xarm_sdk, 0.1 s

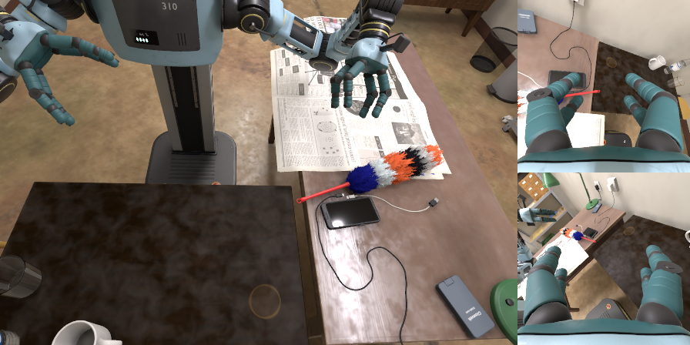R 426 -66 390, 36 82 -44, 73 -54 -42, 112, tips 19 -66 131, 19 66 131, -19 66 131, -19 -66 131. L 394 451 345, 77 -19 -61, 5 -93 36, 60, tips 19 37 131, 19 -40 132, -19 -40 132, -19 40 132. Camera 830 189 755, -54 10 -84, 4 99 9
right.set_servo_cartesian([426.3, -65.9, 390.3, -136.2, -52.6, 16.0])
right.set_gripper_position(850)
right.move_thumb(18.6, -65.8, 131.2)
right.move_index(18.6, 65.7, 131.2)
right.move_middle(-18.6, 65.7, 131.2)
right.move_ring(-18.6, -65.7, 131.2)
left.set_servo_cartesian([394.3, 451.2, 344.8, 149.5, -45.0, 26.0])
left.set_gripper_position(460)
left.move_thumb(18.6, 37.1, 131.5)
left.move_index(18.6, -39.5, 131.5)
left.move_middle(-18.6, -39.5, 131.5)
left.move_ring(-18.6, 39.5, 131.5)

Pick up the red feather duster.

right.set_servo_cartesian([426.4, -65.9, 390.2, -136.2, -52.7, 15.9])
left.set_servo_cartesian([392.8, 455.1, 313.1, 146.4, -33.1, 41.0])
left.set_gripper_position(307)
left.move_thumb(18.6, 25.1, 131.5)
left.move_index(18.6, -28.6, 131.5)
left.move_middle(-18.6, -28.6, 131.5)
left.move_ring(-18.6, 28.5, 131.5)
